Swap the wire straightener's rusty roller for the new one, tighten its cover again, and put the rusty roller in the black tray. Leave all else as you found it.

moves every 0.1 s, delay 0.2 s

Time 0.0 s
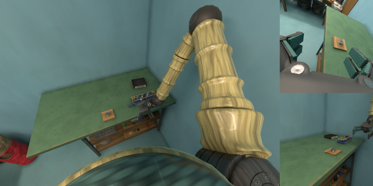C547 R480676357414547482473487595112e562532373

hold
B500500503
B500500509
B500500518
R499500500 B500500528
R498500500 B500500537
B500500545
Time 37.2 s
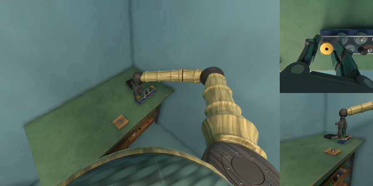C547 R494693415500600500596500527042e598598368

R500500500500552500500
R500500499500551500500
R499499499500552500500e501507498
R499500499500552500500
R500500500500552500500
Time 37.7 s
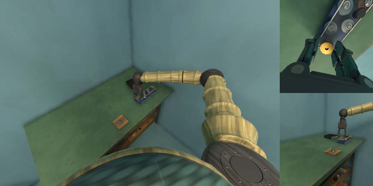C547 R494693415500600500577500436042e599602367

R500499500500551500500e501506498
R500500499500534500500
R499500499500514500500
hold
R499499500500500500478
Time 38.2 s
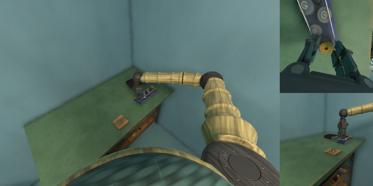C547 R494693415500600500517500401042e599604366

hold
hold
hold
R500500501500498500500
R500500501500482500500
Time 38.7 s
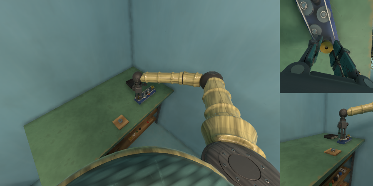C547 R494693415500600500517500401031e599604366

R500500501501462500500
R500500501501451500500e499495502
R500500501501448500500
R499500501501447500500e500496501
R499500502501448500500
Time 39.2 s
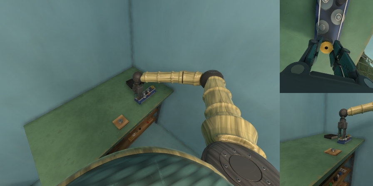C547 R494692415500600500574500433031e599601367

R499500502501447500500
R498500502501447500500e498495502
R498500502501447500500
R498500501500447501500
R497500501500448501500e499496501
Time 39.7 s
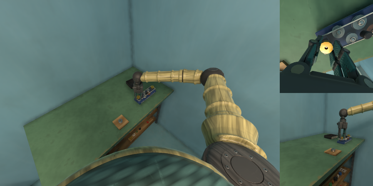C547 R494693415501600500597499524031e598598368

R497500501501448501500
R497500501501447501500
R497500501500447501500e499497501
R497500500500447500500
R497500500500447500500
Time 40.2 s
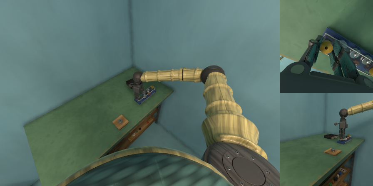C547 R495693415500600500535500594031e598596368

R497500500500447501500e499497501
R497500500500447501500
R497500499500447500500
R497500499500447500500e499496501
R497500499500447500500
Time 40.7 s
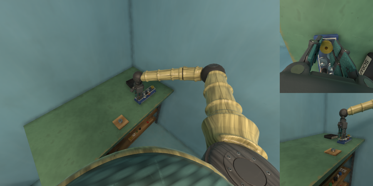C547 R494693415500600500450500587031e597594369

R497500499500447500500
R498500499500447501500e499497501
R498500499500447500500
R499500499500447500500e498499501
R499500499500447500500
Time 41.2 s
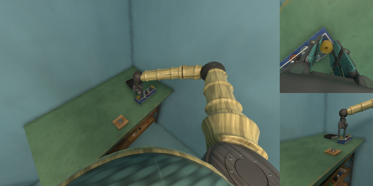C547 R494692415500600500400500497031e596590370

R499500499500448500500
R499500500500460500500
R499500500500481500500
hold
hold
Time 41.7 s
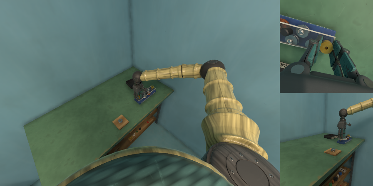C547 R494692415500600500429500430031e595589371

R500500500500500500511
hold
hold
hold
R499499500500504500500
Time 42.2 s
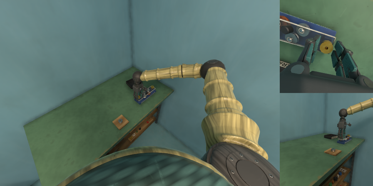C547 R494692415500600500430500428042e595589370

R499499500500522500500e503505498
R500500499500541500500
R500501499500550500500
R499499500500552500500e501505499
R499499500500552500500
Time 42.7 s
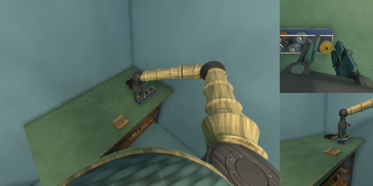C547 R494693415500600500404500472042e596590370

R500500499500552500500
R500500499500552500500e501504499
R500500499500552500500
R499499500500552500500e502507498
R499499500500552500500
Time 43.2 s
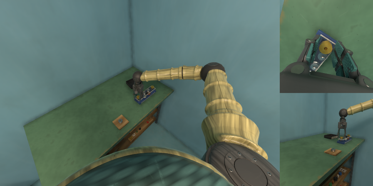C547 R494693415500600500423500564042e597592369

R500500499500552500500
R500500499500551500500
R499500499500551500500e502506498
R499500499500552500500
R500500500500552500500
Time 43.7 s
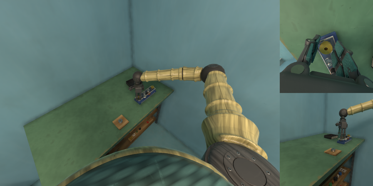C547 R494693415500600500510500599042e597595369

R500499500500552500500e502506498
R500499499500552500500
R499500499500552500500
R499499500500552500500e500506499
R499500499500552500500
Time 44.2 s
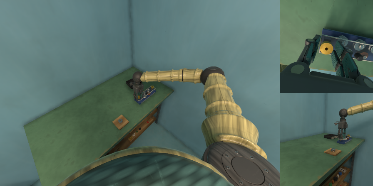C547 R494693415500600500588500547042e598597368

R500500499500552500500
R500499500500551500500e501506498
R500500500500552500500
R500500499500552500500
R499500499500552500500e501507498
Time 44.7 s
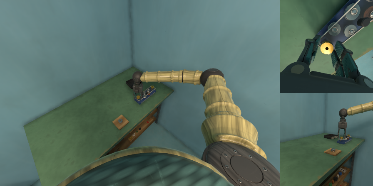C547 R494693415500600500588500453042e598601367

R499500499500552500500
R500500500500551500500
R500499500500537500500
R500500499500516500500
hold
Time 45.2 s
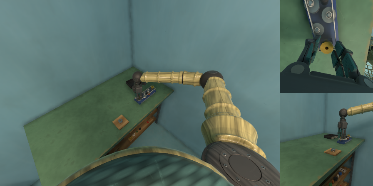C547 R494693415500600500519500402042e599603366

R499500500500500500478
hold
hold
hold
R499499500500499500500
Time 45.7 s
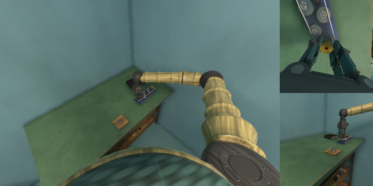C547 R494693415500600500516500401029e599603366

R499499500500484500500e500501500
R499499500500463500500
R499499500500451500500
R498499500500448500500e500495501
R498499500500448500500
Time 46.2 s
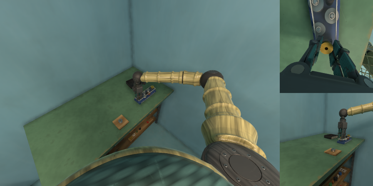C547 R494692415500600500558500418029e599602367

R498499500500448500500
R498499500500447500500e500495501
R498499500500447500500
R498499500500448500500
R498499500501448500500e500495501
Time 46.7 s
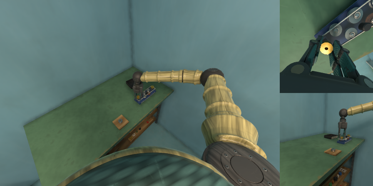C547 R494692415500600500600500503029e598599367

R498499500501448500500
R498499500500448500500
R498499500500448500500e500494501
R498499500500447500500
R498499500500448500500e499497501
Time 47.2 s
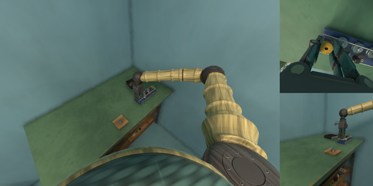C547 R494692415500600500554500584029e598596368

R498499500500448501500
R498499500500448501500
R498499500501447500500e499496501
R498499500501448500500
R498499500500448500500
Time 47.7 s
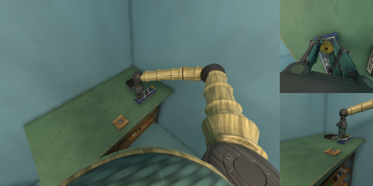C547 R494692415500600500460500592029e597593369

R498498500500448500500e499496501
R498498500500448500500
R498497500500448501500
R498497500500448501500e499496501
R498497500501448500500
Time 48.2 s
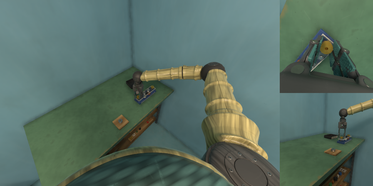C547 R494692415500600499402500518029e596591370

R499497500501448500500
R499497500500448500500e499495501
R499497500500458500500
R499499500500478500500
hold
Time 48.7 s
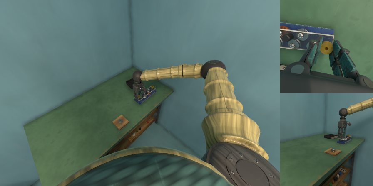C547 R494691415500600499426500432029e596588370

hold
R499495500
R499491500
R499488499501504500500
R499487498500509500500
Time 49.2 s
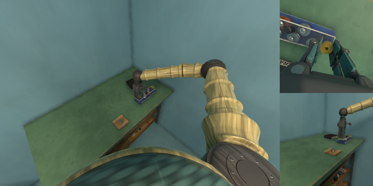C547 R494689415500600499430500428029e596587370

R499483497500519500500e505498498
R499480495500529500500
R499486488500538500500
R498493481500544500500
R497498477499546500500e506504497
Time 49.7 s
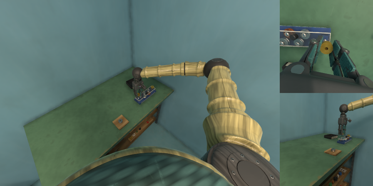C547 R493681412500600500407500464029e599585369

R497499476499545500500e506504497
R497500476499545500500e505506497
R496500477500545500500
R497503479500545500500
R498506481500546500500e503506498
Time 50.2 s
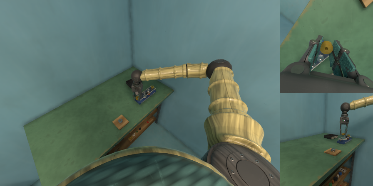C547 R492681400500600500411500546029e602587368

R498510483500548500500e504512497
R498516485499549500500e500515498
R498523489499549501500e499516498
R498530494500549501500e497520498
R499532497500546500500e496521498
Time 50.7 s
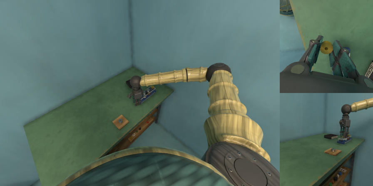C547 R491688392500600500481500598029e602593367

R500529499500539500500e496519498
R500523500501530500500e497515498
R500516499501518500500
R499511499500509500500
R499510500
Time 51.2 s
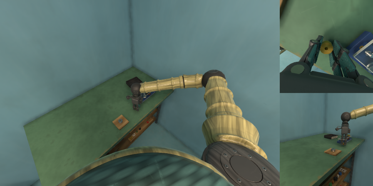C547 R491703391500600500543500590029e600602366

R500508500
hold
hold
hold
hold
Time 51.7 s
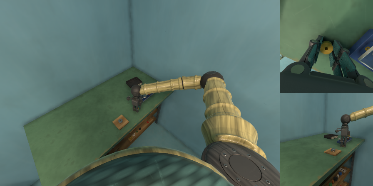C547 R491706391500600500546500589029e599604366

hold
R499500500500500500521
hold
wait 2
R500499499
R500493499
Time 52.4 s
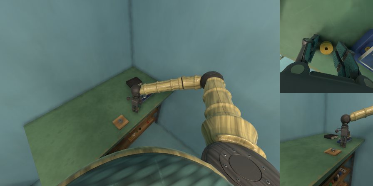C547 R491706391500600500546500589050e599604366

R500486500
R500481500500503500500
R500479500500507500500
R500472500500514500500e506492499
R500464501500522500506e508491498
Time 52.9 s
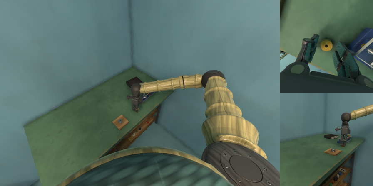C547 R491700391500600500549500587050e601600366

R504462508500531500500e511489497
R511465516500539500500e512488496
R518477526499545500500e512492495
R522488535499548500500e511495495
R525495539500549499500e510498495
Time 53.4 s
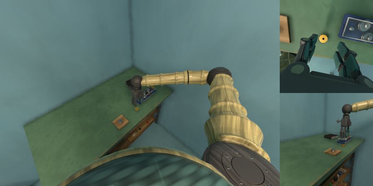C547 R494682396499600500587500549056e607595364

R525495540500549499500e509500495
R525496540500549500500e507501496
R525496540500548500500e505500497
R526496540501549500500e503501498
R526496539501549500500
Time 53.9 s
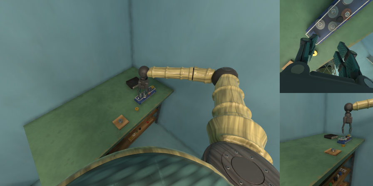C547 R508679418500600499591500459056e611594362

R526497539500548499500
R525495540500548499500
R524496539501548500500e497500502
R523497536501545500500e496503502
R518502527500536500500e495504502
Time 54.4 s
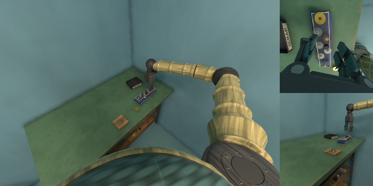C547 R523677439500600499523499403056e611594362

R510508516500527499500e495506501
R504507506501515499500e497504501
R500502501
hold
hold
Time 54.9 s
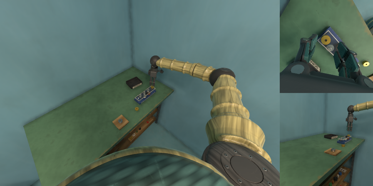C547 R530679449500600499472499404056e609596362

hold
hold
hold
R498499499
hold
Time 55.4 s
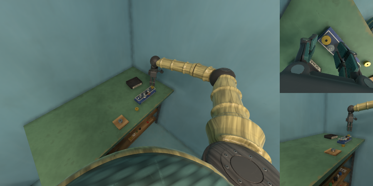C547 R530679450500600500472500404056e609596363

hold
hold
R500512500
R501524500
R501527500
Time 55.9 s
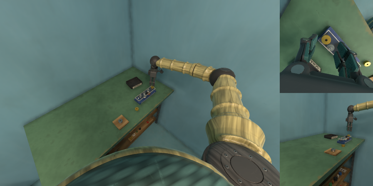C547 R530681450500600500472500404056e608597363

R501521500
R500517499
R500513499
R499508499
R499504500
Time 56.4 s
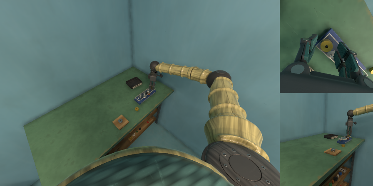C547 R530693450500600500472500404056e606601363

hold
hold
R499498499500500500464
hold
hold
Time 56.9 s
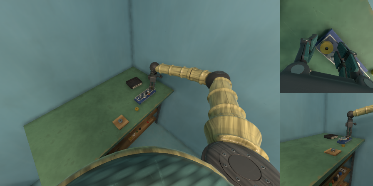C547 R530694450500600500472500404052e606601363

R500500500
hold
hold
R500500500500479500500
R500500500500457500500e500501500
R500500500500448500500
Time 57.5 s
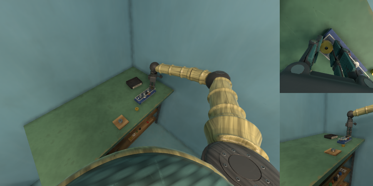C547 R530694450500600500476500403031e606601363

R500500500501447500500
R500500501501448500500
R499500501501448500500e500500500
R499500501501447500500
R499500501501447500500
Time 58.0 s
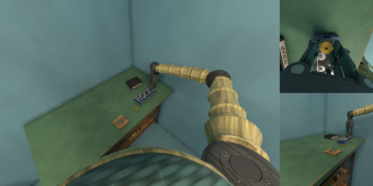C547 R530693450500600499565499424031e606600364

R499500501501448500500
R499500501501448500500e500500500
R499500501501447500500
R498500501501447501500
R498500501501447501500
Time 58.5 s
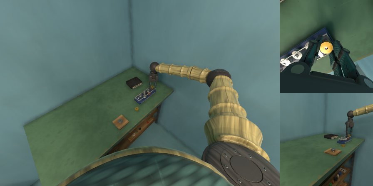C547 R530694450501600500599499512031e605599364

R498500501500448500500e500499500
R498500501500447500500
R497500500500447501500
R497500500501448501500e500500500
R497500500501447501500
